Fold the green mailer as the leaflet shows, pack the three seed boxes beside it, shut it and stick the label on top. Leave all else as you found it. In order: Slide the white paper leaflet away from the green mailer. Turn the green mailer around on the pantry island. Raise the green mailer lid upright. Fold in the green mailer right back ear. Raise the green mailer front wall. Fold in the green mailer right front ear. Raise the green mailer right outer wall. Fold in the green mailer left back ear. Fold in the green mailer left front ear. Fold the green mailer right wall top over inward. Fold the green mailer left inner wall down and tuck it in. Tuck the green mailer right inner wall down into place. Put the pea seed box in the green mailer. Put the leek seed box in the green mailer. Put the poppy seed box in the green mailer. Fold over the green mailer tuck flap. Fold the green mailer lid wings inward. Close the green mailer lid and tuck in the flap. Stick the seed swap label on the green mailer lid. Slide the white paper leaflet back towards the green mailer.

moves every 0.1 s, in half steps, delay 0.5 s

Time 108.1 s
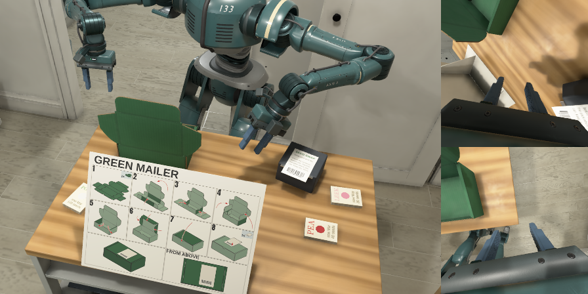C544 R413720540499599486401500512062e385684614 L523717478444581484580558514042e621674521

L405526544480510458497e340524400
L413540527470504446500
L419550514465500438497
L428556506462498435500
L425552509470500446497
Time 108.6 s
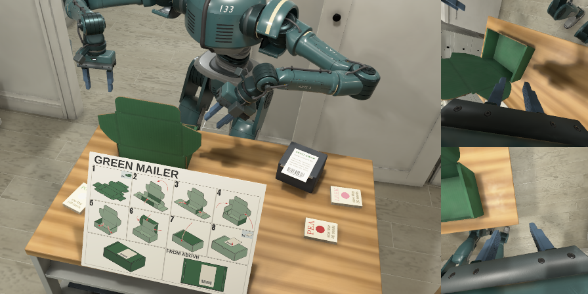C544 R413720540499599486401500512062e385684614 L497714499443582505582557494036e602684503

L408536518484506472500
L412534519495510493497
L443554512
L473574506502504502497
L490580503
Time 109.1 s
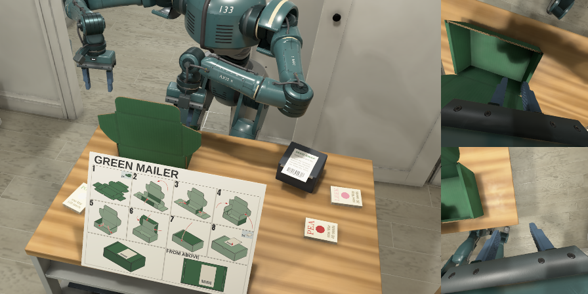C544 R413720540499599486401500512062e385685614 L475727503494597478599502483027e549683489

L498572502500502502497
L502558500
L502538500500500502497
L500516500
L500504500500500500497
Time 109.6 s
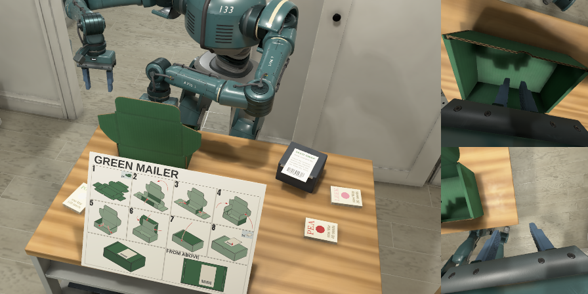C544 R413720540499599486401500512062e385685614 L461743506496597476598498478021e534690493

hold
L500502500502500500497
hold
L502502500500500500497
hold
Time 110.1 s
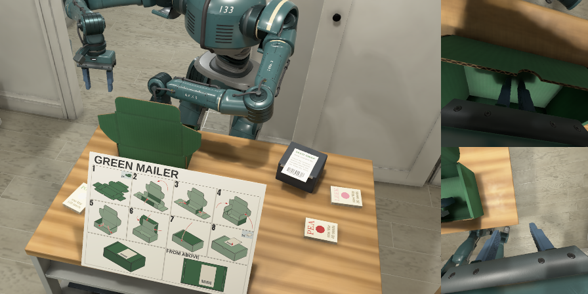C544 R413720540499599486401500512062e385685614 L461751506495597475598499478012e535694494

hold
L500502500500500498540
L500502500500500498540
L500502500500500500540
L500502500502500502540
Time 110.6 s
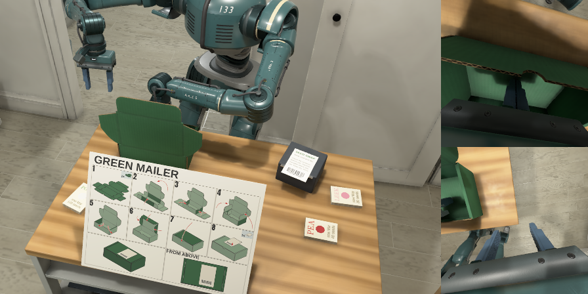C544 R413720540499599486401500512062e385685614 L461751506495597476598499478000e535694494

L500502500502500500540
L498502500500500500540
L498502502500500500540
L498502502500500500540
L498502500500500500534
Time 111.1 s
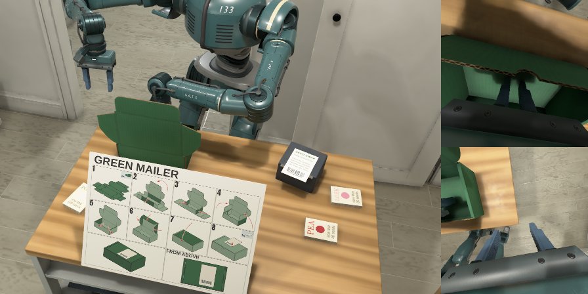C544 R413720540499599486401500512062e385685614 L462751506495597476598499478027e536694494

hold
hold
hold
hold
hold
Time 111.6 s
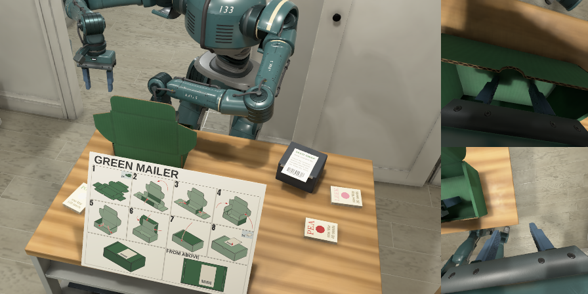C544 R413720540499599486401500512062e385685614 L461751506495597476598499478072e535694494

L500482500
L500436500e497460492
L508402497500498500500
L529400494500492500500
L559420485497484505500
L591454473490478514500
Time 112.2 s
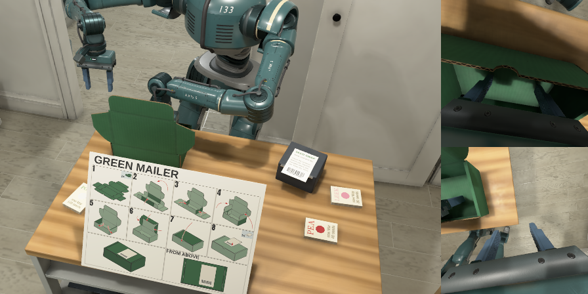C544 R413720540499599486401500512062e385685614 L461750506495597476598499478088e535694494

L614480463488474518500
L619494458494472515500
L618496452503472510500
L617500446513472504500
L615502443518472499500
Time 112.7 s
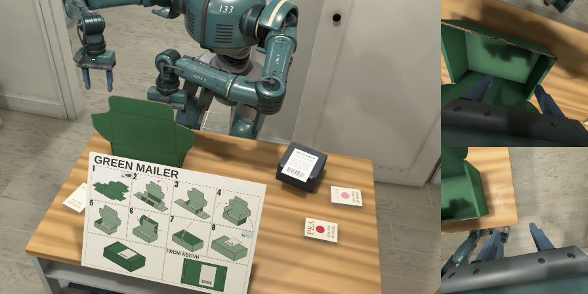C544 R413720540499599486401501512062e385685614 L474728502493596472599504489088e547683489

L612504439524470497500
L610504435527468494500
L605504432527464494500
L601504429523462495500e551486529
L598506423520458497500e540484524
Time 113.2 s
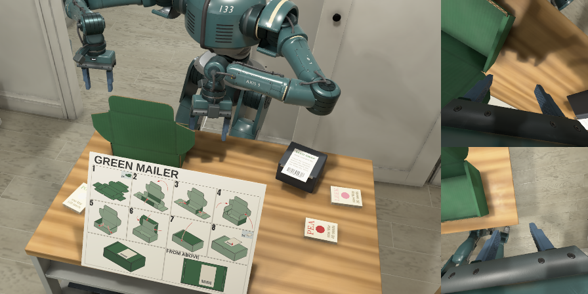C544 R413720540499599486401501512062e385685614 L506727489493597475598512516088e584683493

L593504420514454500500e529492520
L591506418510450501500
L589508416506448501500
L588510412502448502500
L588512412500450502500
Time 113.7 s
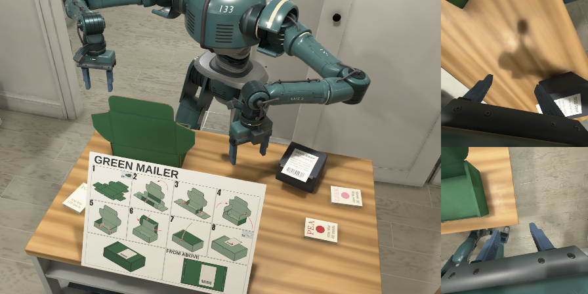C544 R413720540499599486401500512062e385684614 L534728469501600498587501550088e602679502

L589516414498452500500
L591522414495454497500
L593526416493456493500
L575524434493466491500
L538514466495484495500
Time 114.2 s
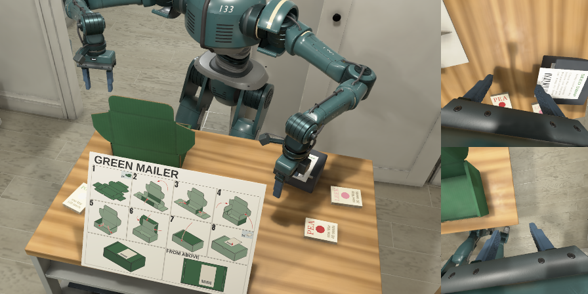C544 R413720540499599486401500512062e385684614 L559730446497600504553498585088e605680504

hold
L498500498498500498500
hold
L498500500
L498518500500500500490e500500500
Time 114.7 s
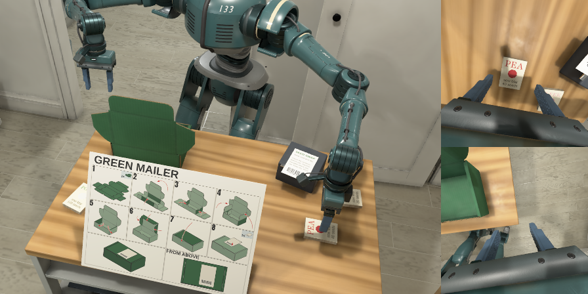C544 R413720540499599486401500512062e385684614 L579736427500600500522500597088e599682500

L498556498e493510495
L497578496
L498572498500502500500
L500546500
hold
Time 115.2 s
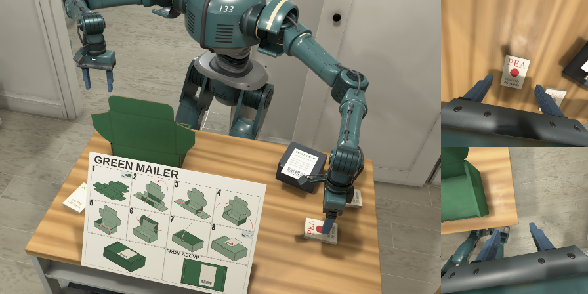C544 R413720540499599486401500512062e385684614 L579737427501600500522500597082e599682500

L500502500
hold
L500500500
L500500500500500500497
hold
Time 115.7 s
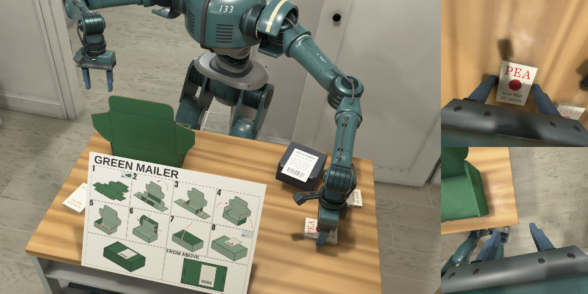C544 R413720540499599486401500512062e385684614 L579752427501600500523500597078e597686500

L500500500500500500497
hold
L500500500500500500497
hold
L500500500500500500497
hold
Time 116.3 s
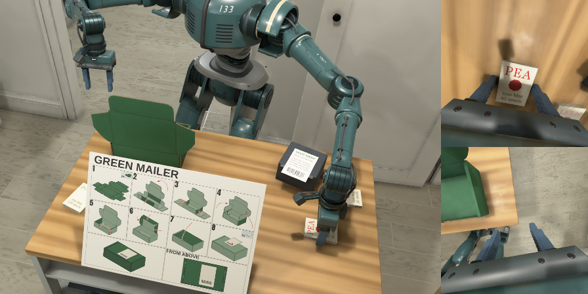C544 R413720540499599486401500512062e385684614 L579752427501600500523500597073e597686500

L500500500500500500497
hold
L500500500500500500497
hold
L500484500
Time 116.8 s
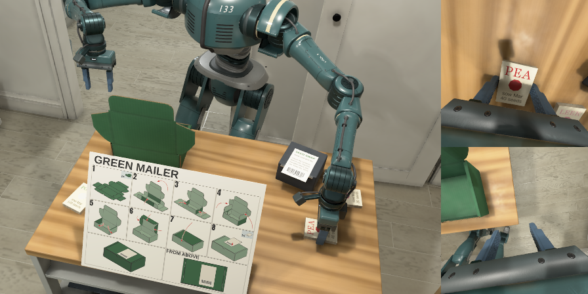C544 R413720540499599486401500512062e385684614 L579752427501600500523500597067e597686500

L498448500
L478432513500490502500
L440452543499474506500
L410476564499462506500
L401486571501456506500
L399488571501456504500e509492505
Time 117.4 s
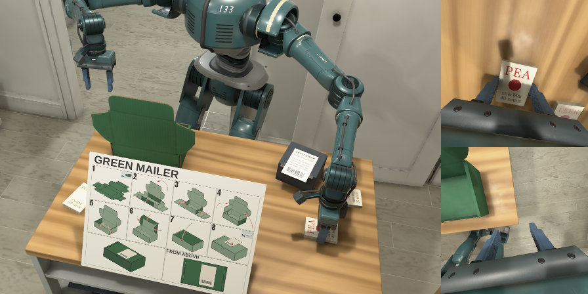C544 R413720540499599486401500512062e385684614 L578747427501600500523500597063e598685500

L402488573502456502500
L404488575502456500500
L406490576502456498500
L406490576504458497500
L408488578504458497500
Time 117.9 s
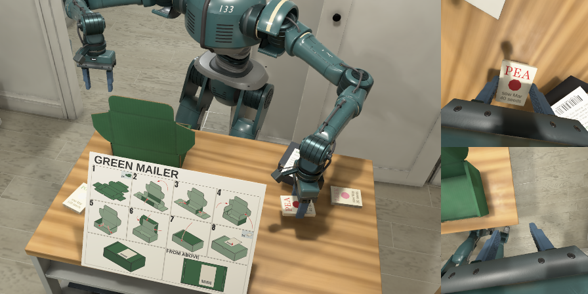C544 R413720540499599486401500512062e385684614 L556739443497600498490501599063e604682504

L409488582502458498500e460502476
L411488586500458500500
L413486585500460502500
L413486581500462502500
L408486578500460502500
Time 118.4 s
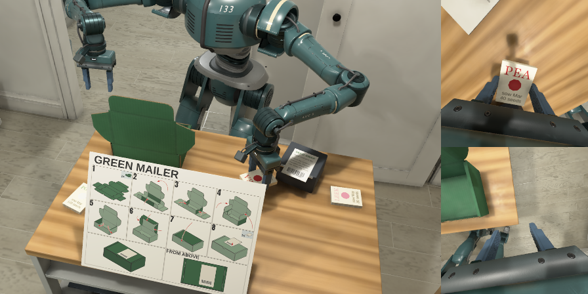C544 R413720540499599486401500512062e385684614 L531735464499600499451500587063e598683500

L402486573501460504500
L396486566500462502500e397502475
L393486554500462500500e386494480
L390488546502460500500
L384490539502462500500
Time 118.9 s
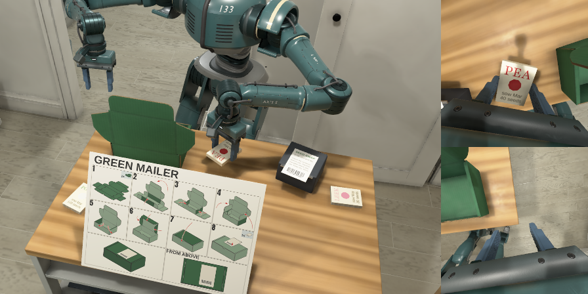C544 R413720540499599486401500512062e385684614 L507732487500600499423500563063e582685493

L384496533502468498500
L385506527500478500500
L404526518500488500500
L441554509500494500500
L472576504
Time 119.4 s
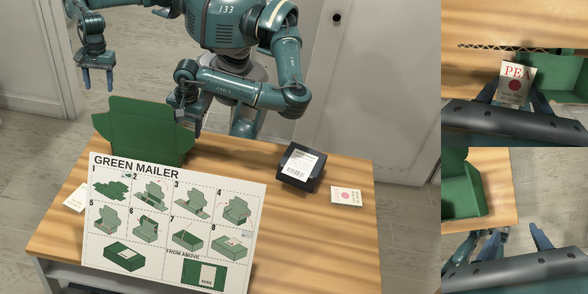C544 R413720540499599486401500512062e385685614 L477728502500600499405500532063e551685489

L492582499
L500574498e509530505
L504560499
L502540500
L502520498
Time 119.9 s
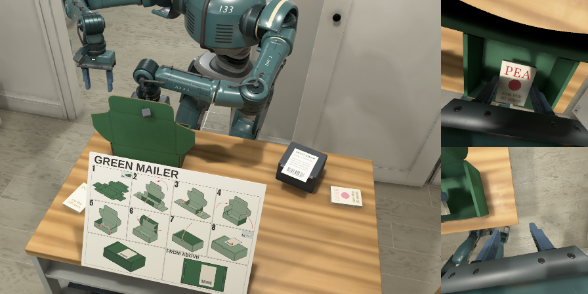C544 R413720540499599486401500512062e385685614 L456738507502600500402502520063e530690495

hold
hold
L500506500500500500525
hold
hold
